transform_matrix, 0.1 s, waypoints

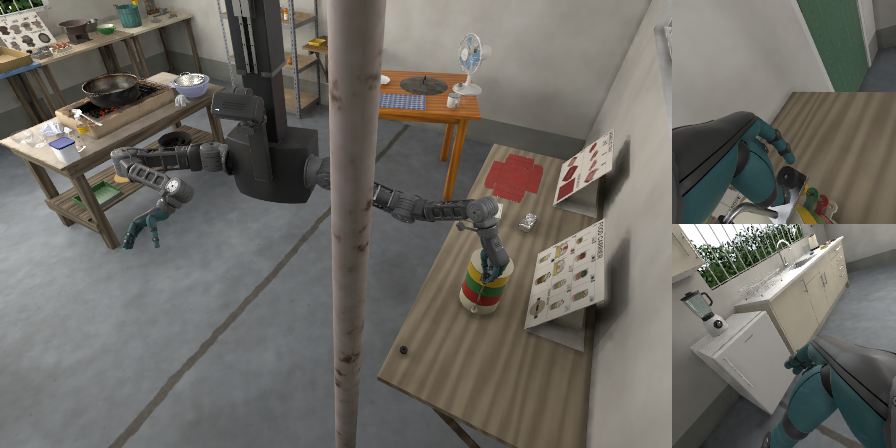R 504 -286 297, 81 17 -55, 13 -98 -12, 96, tips 15 -12 123, 21 106 124, 4 106 125, -13 107 122. L 296 851 238, 0 1 -100, -75 -66 0, 12, tips 4 -28 125, 27 -66 126, 7 -44 70, -10 -41 63. Base. Camera 1248 593 1219, -72 -19 -66, -25 97 -1
right matrix: 0.568 0.126 0.814 0.504 -0.030 -0.984 0.174 -0.286 0.823 -0.123 -0.555 0.297; gripper: 0.096; thumb: 0.015 -0.012 0.123; index: 0.021 0.106 0.124; middle: 0.004 0.106 0.125; ring: -0.013 0.107 0.122
left matrix: 0.660 -0.751 -0.001 0.296 -0.751 -0.660 0.005 0.851 -0.005 -0.002 -1.000 0.238; gripper: 0.012; thumb: 0.004 -0.028 0.125; index: 0.027 -0.066 0.126; middle: 0.007 -0.044 0.070; ring: -0.010 -0.041 0.063
base: 0.000 0.000 0.000

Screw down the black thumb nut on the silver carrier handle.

right matrix: 0.567 0.126 0.814 0.504 -0.030 -0.984 0.174 -0.286 0.823 -0.123 -0.555 0.298
left matrix: 0.652 -0.758 0.004 0.297 -0.758 -0.652 0.001 0.851 0.002 -0.004 -1.000 0.238; gripper: 0.000; thumb: 0.016 -0.035 0.123; index: 0.016 -0.059 0.125; middle: 0.007 -0.045 0.069
